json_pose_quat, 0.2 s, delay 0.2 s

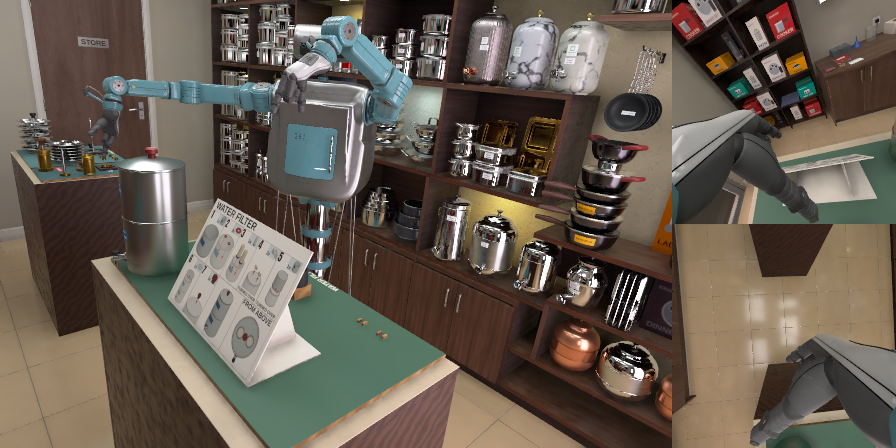R 413 -694 311, 78 14 -60, -58 -19 -79, 71, tips 15 -12 123, 15 105 124, 6 44 74. L 642 147 532, -1 -26 -97, -99 15 -3, 72, tips 15 12 123, 15 -106 124, 6 -44 75. Base. Camera 1616 597 632, -90 -28 -34, -33 94 7
{"right": {"position": [0.413, -0.694, 0.311], "rotation": [0.329, -0.710, 0.546, -0.299], "gripper": 0.071, "thumb": [0.015, -0.012, 0.123], "index": [0.015, 0.105, 0.124], "middle": [0.006, 0.044, 0.074]}, "left": {"position": [0.642, 0.147, 0.532], "rotation": [0.091, 0.645, -0.753, 0.096], "gripper": 0.072, "thumb": [0.015, 0.012, 0.123], "index": [0.015, -0.106, 0.124], "middle": [0.006, -0.044, 0.075]}, "base": [0.000, 0.000, 0.000]}

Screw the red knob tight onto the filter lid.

{"right": {"position": [0.413, -0.694, 0.269], "rotation": [0.330, -0.710, 0.546, -0.299], "index": [0.015, 0.106, 0.124]}, "left": {"position": [0.642, 0.148, 0.489], "thumb": [0.015, 0.013, 0.123]}}
